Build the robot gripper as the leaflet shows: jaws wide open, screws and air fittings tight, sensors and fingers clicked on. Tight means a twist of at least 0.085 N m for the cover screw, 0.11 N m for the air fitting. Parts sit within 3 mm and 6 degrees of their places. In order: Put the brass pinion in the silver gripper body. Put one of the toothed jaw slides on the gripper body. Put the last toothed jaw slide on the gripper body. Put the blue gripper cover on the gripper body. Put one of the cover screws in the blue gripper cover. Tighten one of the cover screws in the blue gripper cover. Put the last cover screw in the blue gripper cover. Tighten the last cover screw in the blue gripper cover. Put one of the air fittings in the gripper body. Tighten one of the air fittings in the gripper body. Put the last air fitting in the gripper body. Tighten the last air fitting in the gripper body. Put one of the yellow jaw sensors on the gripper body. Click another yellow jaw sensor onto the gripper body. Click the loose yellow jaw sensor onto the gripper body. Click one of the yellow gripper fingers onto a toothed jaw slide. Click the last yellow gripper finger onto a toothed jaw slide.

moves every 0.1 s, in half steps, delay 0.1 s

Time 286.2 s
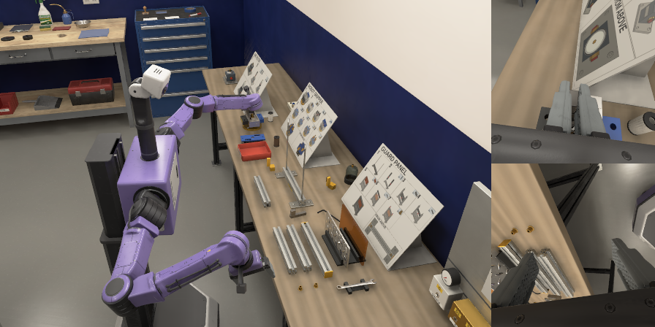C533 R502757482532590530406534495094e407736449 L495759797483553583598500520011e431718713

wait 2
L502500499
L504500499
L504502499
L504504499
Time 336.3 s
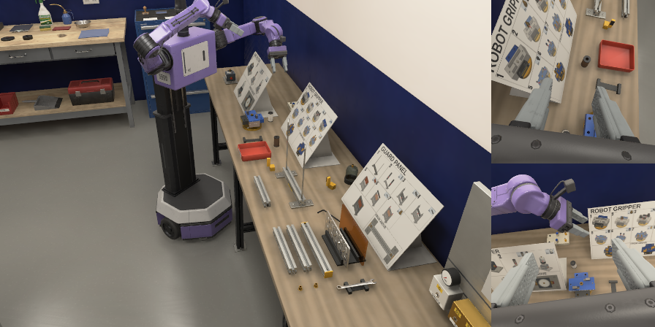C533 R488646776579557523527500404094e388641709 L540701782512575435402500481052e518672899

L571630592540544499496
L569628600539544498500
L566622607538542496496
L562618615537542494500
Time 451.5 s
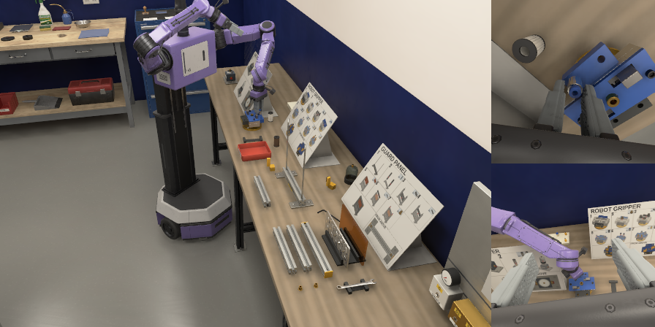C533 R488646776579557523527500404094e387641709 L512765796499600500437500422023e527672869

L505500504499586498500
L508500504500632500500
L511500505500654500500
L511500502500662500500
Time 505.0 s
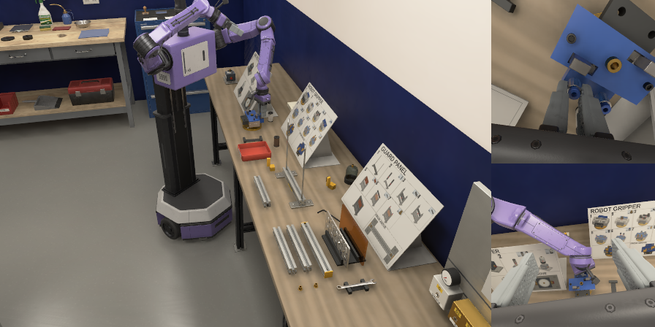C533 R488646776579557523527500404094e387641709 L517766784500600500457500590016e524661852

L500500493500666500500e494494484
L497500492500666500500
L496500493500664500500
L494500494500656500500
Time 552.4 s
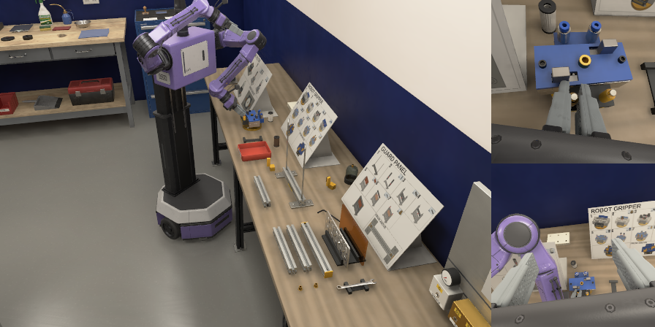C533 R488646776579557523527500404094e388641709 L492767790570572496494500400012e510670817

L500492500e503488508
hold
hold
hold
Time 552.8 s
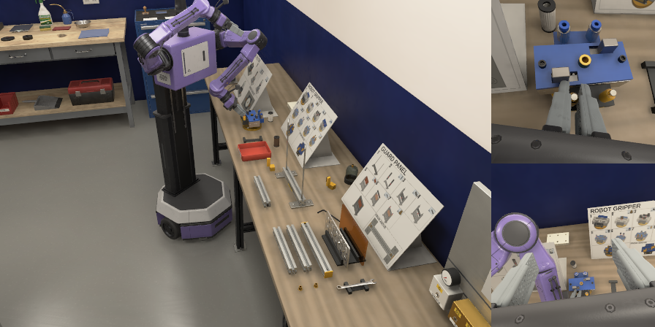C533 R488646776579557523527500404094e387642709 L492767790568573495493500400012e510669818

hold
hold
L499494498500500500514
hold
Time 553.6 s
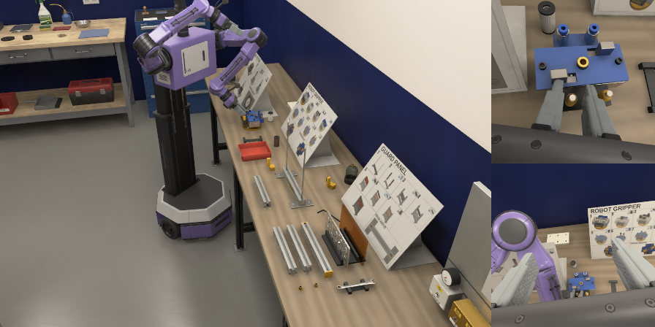C533 R488646776579557523527500404094e387641709 L492764790568573495493500400026e510668819

L503450491500498500500
L503462479500496500500
L507480460500494500500
L509494446500490500500
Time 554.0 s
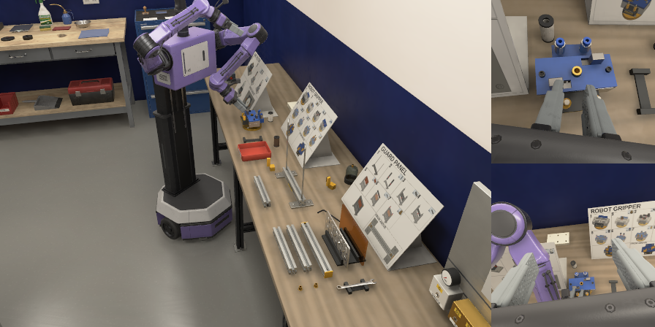C533 R488645776579557523527500404094e388641709 L493757788568573496494500400026e511663822

L509502446
L507506457499492498500
L504504473
L503502486
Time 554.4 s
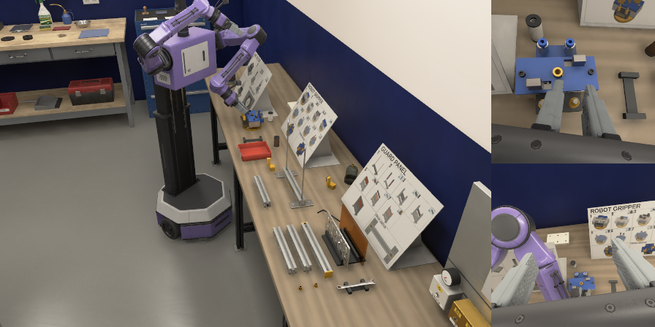C533 R488646776579557523527500404094e388641709 L494757780568573499499500400026e510664819

L501500494500500500500
hold
hold
hold
L500516500
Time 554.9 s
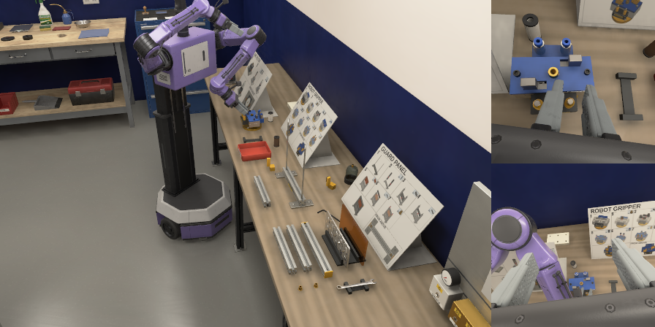C533 R488646776579557523527500404094e388641709 L494757779568573499499500400026e509665818

L500532500
L500542500
L500542500
L500534500
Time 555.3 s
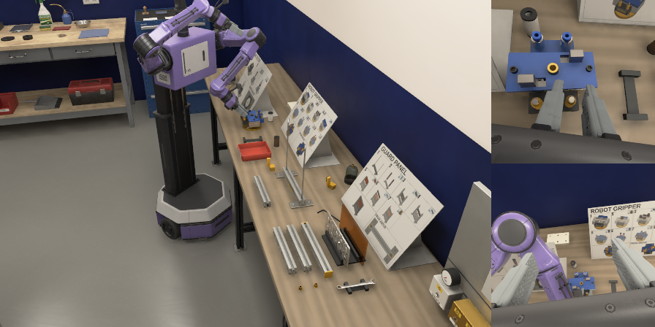C533 R488646776579557523527500404094e387641709 L494762779568573500499500400026e509667817

L500526500
L500516500
hold
hold
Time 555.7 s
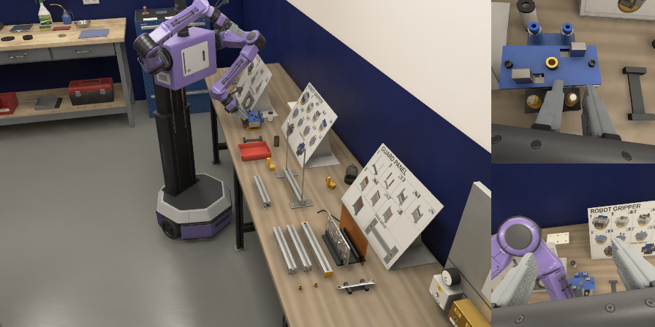C533 R488646776579557523527500404094e387641709 L494766779568573500499500400026e509670816

hold
L501500502500500500474
hold
hold
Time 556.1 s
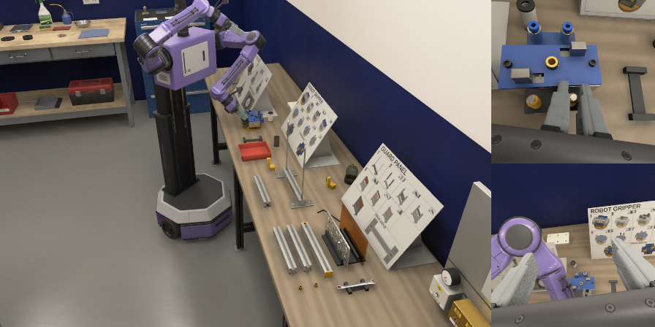C533 R488646776579557523527500404094e387641709 L495766779568573499499500400013e509671816

L500500500
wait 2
L500506500
L500512500
L500518500
L500524500
hold
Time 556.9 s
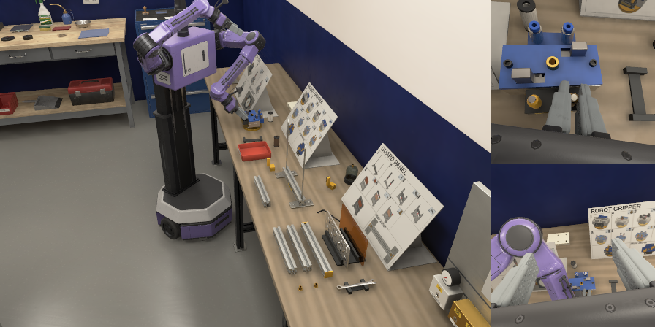C533 R488645776579557523527500404094e388641709 L495766779569573500499500400012e508671815

hold
hold
L500520500
L500508500
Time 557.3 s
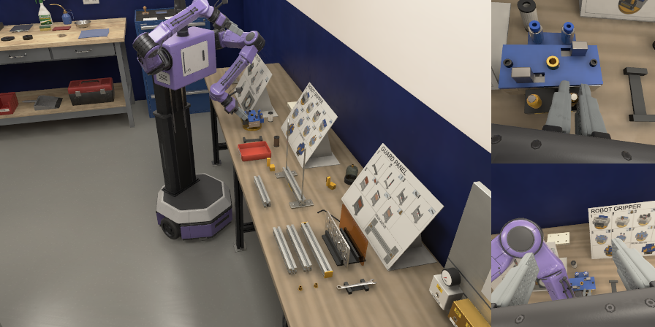C533 R488645777579557523527500404094e388641709 L494766779570572500500500400012e508671815

L500496500
L500494500
hold
L500492500
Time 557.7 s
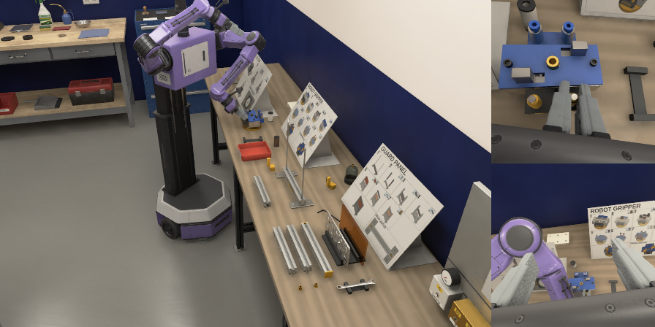C533 R488646776579557523527500404094e387642709 L495766779569572500499500400012e508671815

hold
hold
hold
L500500500
hold
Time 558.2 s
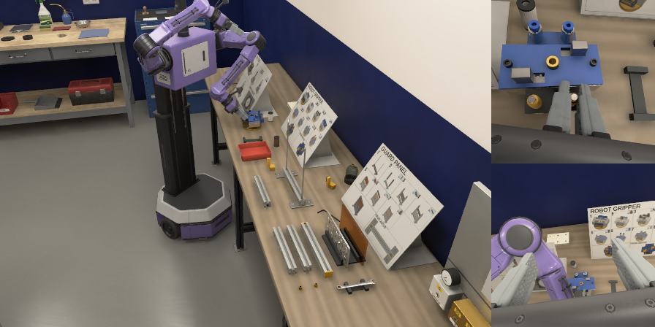C533 R488645776579557523527500404094e387641709 L495766779568573499499500400012e509671816

hold
hold
L500500500500500500512
hold
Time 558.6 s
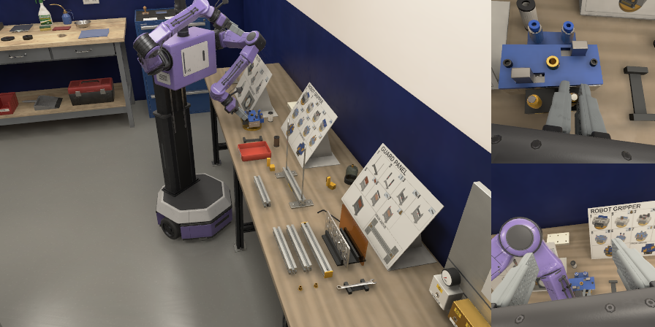C533 R488645776579557523527500404094e387641709 L495766779568573499499500400012e509671816

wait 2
R500494493 L498492501
R504478471 L500470500
R507458445 L500446500
R508438415 L500428500
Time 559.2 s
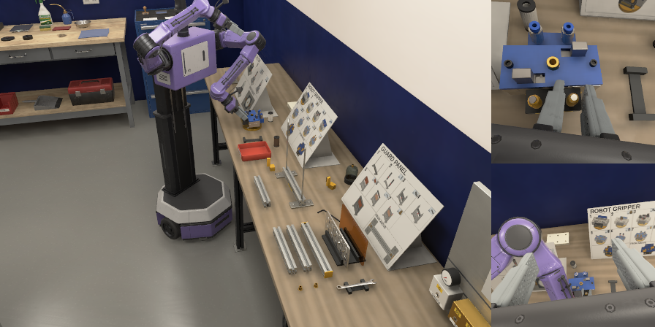C533 R488645775579557523527500404094e387642708 L494765779568573499499500400024e509670816

R508424396 L500424500500500500506
R505418389 L500434500
R502424395 L500450500
R500438413 L500470500
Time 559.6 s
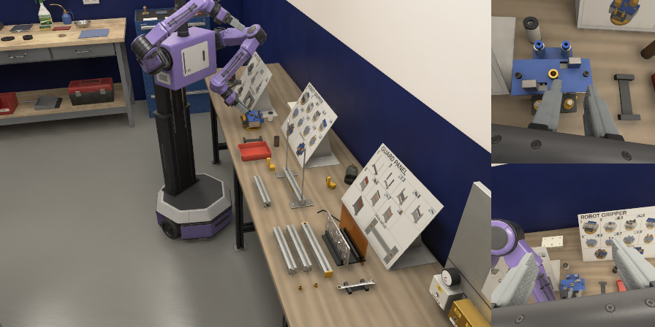C533 R490634761579557523527500404094e385643707 L494754779568573499499500400030e510663820

R498454436 L500484500
R499472462
hold
hold
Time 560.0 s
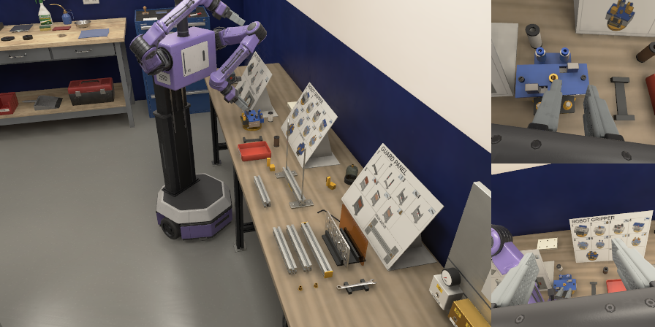C533 R490627750579557523528500404094e384642708 L494751779568573499499500400030e510660821

hold
hold
B499500498
B494500491
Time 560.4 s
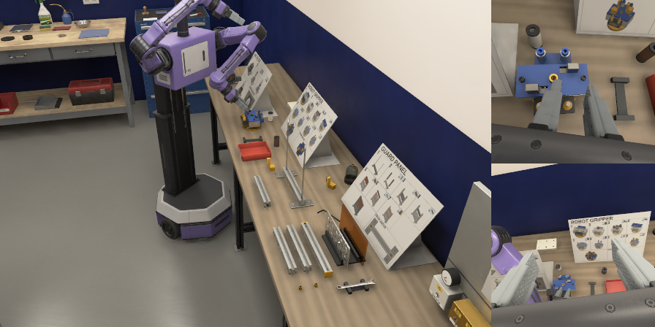C533 R490626748579557523527500404094e384642708 L495751779569573499499500400030e510660821

B485500479
B476501466
R486496504 L492496503 B468501454
B461502445
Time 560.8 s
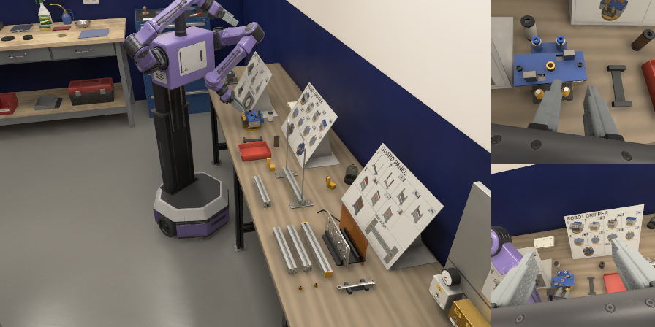C533 R483626747580558519522501403094e374642712 L489751777568573496494500400030e505660819

B454503436
L498500501 B449503428
R498498504 L498498501 B445504425
B442504421
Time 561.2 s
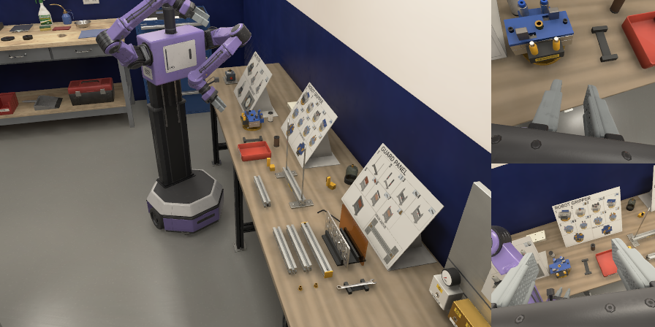C533 R448626747582557502502500400094e340642732 L461751776566573482474500404030e489660813

B441504419
B442504420
L501500502 B444504422
B447504427
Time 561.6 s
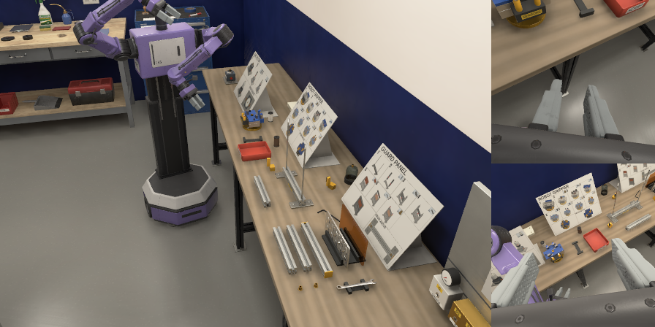C533 R411625757580557483479500402094e303642766 L430750781560573467452500412030e466660811

B452503434
B458503443
B465502452
B472502463
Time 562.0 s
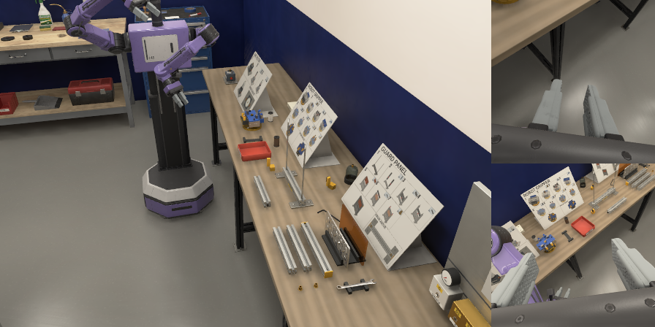C533 R383625771576557468461500408094e278642802 L407750791553573456436500423030e447660813

R506502494 L505502497 B481501476
B490501488
R507502493
hold
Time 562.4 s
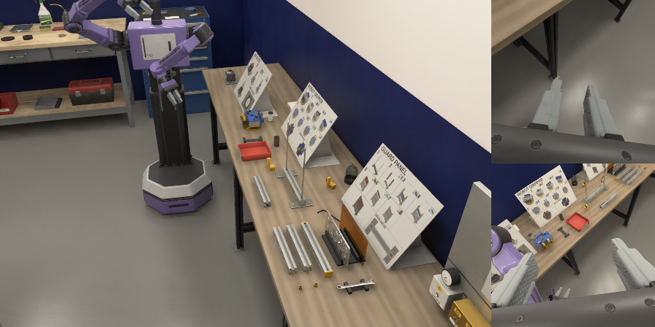C533 R375625777573557463455500411094e270642817 L400750796550573453432500427030e440660816

hold
R500500500
hold
hold
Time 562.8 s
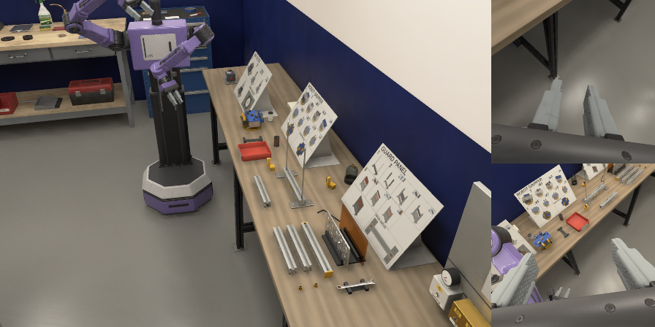C533 R376626775573557463455500411094e271642817 L400751795550573453432500427030e440660816

hold
hold
B500500500
B503500500
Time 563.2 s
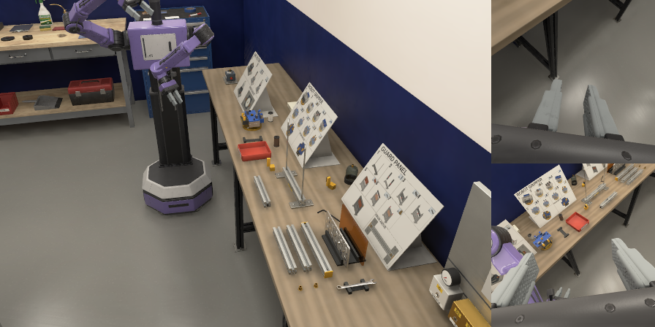C533 R376626776573557463455500411094e270642817 L400751795550573453432500427030e440660816

B508500500
B514500499
B520500498
B525500496
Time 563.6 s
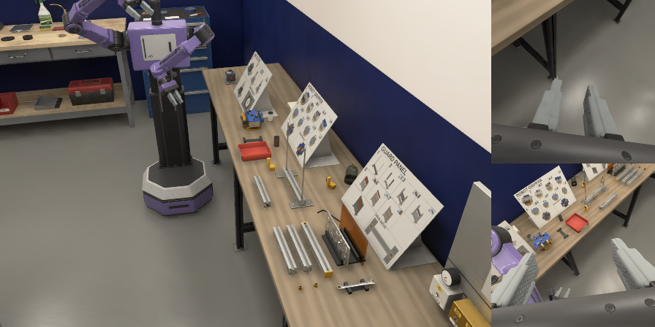C533 R377625773573557463455500410094e271642814 L401750792550573453432500427030e441660813

B530500495
B535500495
B541499495
B546499495
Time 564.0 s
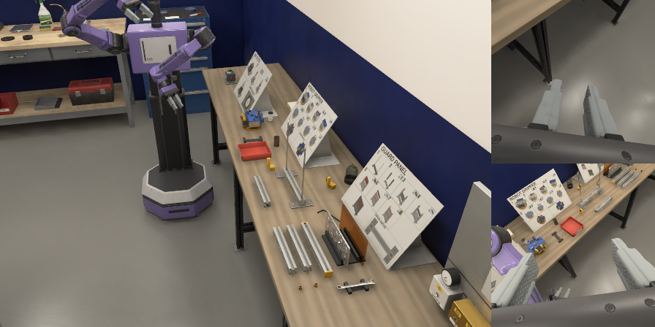C533 R379625759573557463455500411094e273642802 L403750778550573453432500427030e442660801

B550499496
B554499498
B558499498
B562500498
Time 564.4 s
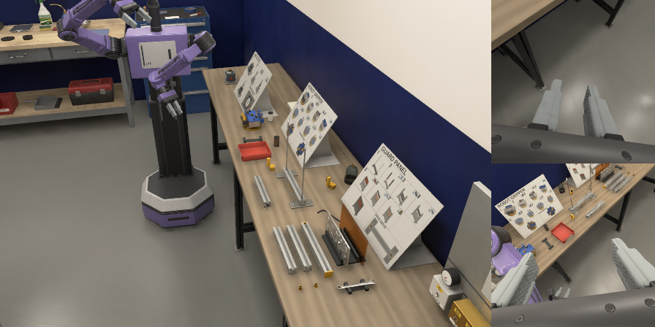C533 R380626741573557462454500411094e275642783 L404750760549573453431500428030e444660780

B565500498
B568499497
B571499497
B573500498
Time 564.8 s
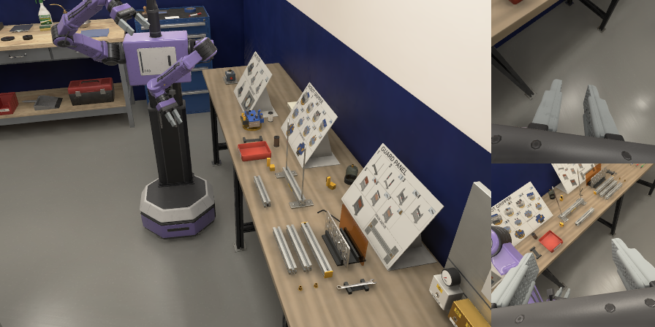C533 R383625710572557462453500412094e278642758 L407750729549573452430500429030e447660753

B575500499
B576500497
B577500497
B578500497
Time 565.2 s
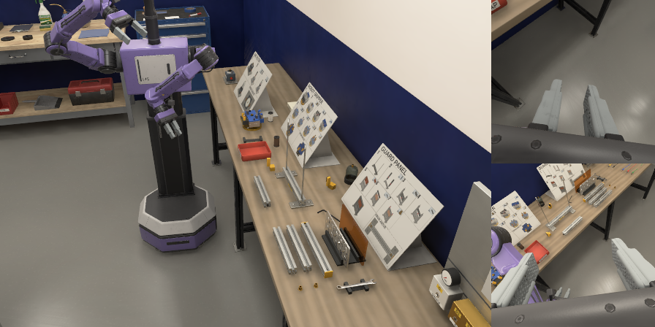C533 R386626679572557461453500412094e281642727 L411751698549573452430500429030e450660721

B578499496
B578499496
B577500498
B576500499
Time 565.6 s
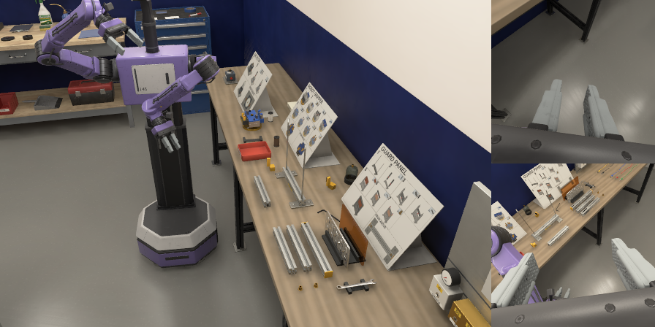C533 R388626647572557461452500412094e284642696 L413751665548573451429500430030e453660688

B575500498
B573500497
B570500497
B567500497
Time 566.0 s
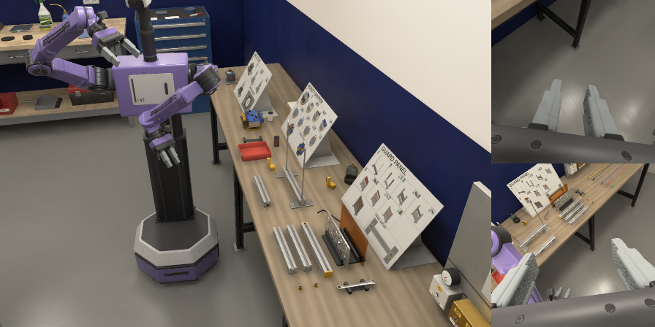C533 R391626619572557460451500413094e287642666 L416751638548573451429500430030e456660657

B565500497
B561500497
B557500497
B553500498
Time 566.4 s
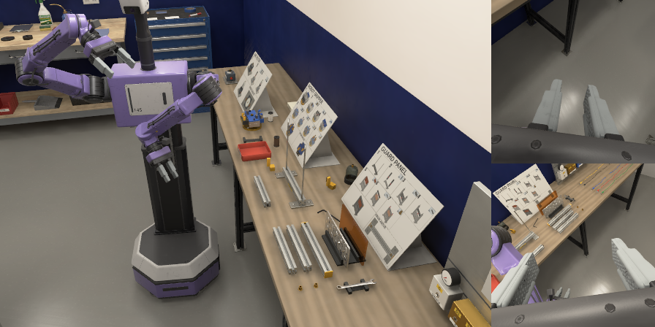C533 R393626589571557460451500413094e289642639 L418751607547573451428500431030e458660629

B550500498
B545500498
B540500498
B534500498
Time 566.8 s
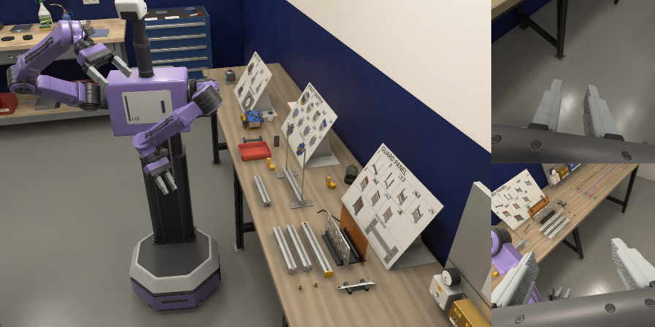C533 R394626571571557459450500413094e290642619 L419751589547573451428500431030e459660608

B529500499
B524500499
B519500499
B513500500
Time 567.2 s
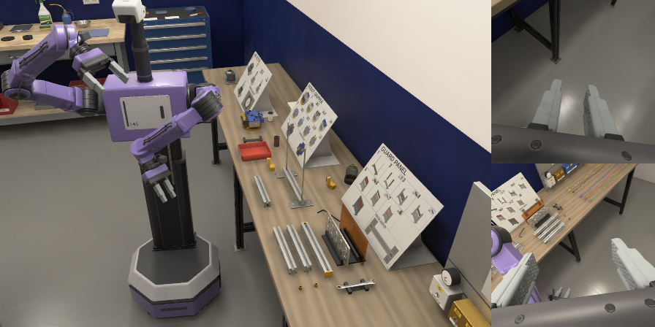C533 R394626558571557459450500414094e291642607 L419751575547573450427500431030e460660595

B507500500
B502500502
B500500505
B500500510
